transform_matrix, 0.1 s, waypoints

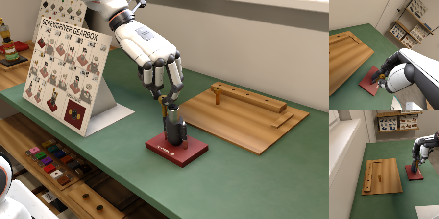R 527 -18 152, 2 -1 -100, 12 -99 1, 15, tips 22 48 176, 34 83 178, 9 86 177, -14 60 80, -31 59 72. Base. Camera -20 -633 566, 58 65 -49, 71 -70 -8
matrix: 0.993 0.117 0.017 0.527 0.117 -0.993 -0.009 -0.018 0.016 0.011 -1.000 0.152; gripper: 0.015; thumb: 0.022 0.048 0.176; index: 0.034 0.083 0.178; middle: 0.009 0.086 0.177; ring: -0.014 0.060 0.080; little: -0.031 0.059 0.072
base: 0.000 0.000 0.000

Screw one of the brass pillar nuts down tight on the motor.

matrix: 0.947 -0.320 -0.006 0.528 -0.320 -0.947 -0.009 -0.019 -0.002 0.010 -1.000 0.152; gripper: 0.000; thumb: 0.023 0.058 0.174; index: 0.033 0.079 0.176; middle: 0.009 0.082 0.175; ring: -0.014 0.059 0.081; little: -0.030 0.059 0.072
base: 0.000 0.000 0.001
